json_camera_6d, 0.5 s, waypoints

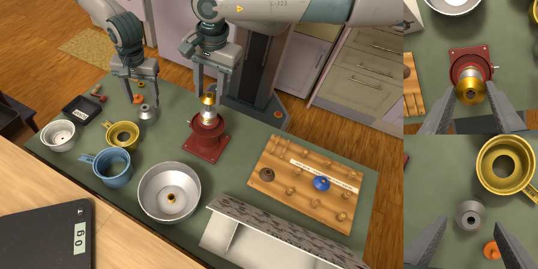R -193 -110 841, -1 58 81, -99 -14 9, 76. L 20 -103 682, -1 58 81, -87 -41 28, 50. Base. Camera 716, 2 -58 -82
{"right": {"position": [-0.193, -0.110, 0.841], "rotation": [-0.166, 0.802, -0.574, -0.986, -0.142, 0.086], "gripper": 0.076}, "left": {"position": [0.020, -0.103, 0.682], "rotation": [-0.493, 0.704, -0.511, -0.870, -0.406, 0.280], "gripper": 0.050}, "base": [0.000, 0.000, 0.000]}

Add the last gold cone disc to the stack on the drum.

{"right": {"position": [-0.194, -0.110, 0.841], "rotation": [-0.166, 0.802, -0.575, -0.986, -0.142, 0.086], "gripper": 0.076}, "left": {"position": [0.019, -0.078, 0.717], "rotation": [-0.493, 0.704, -0.511, -0.870, -0.407, 0.279], "gripper": 0.044}, "base": [0.000, 0.000, 0.000]}
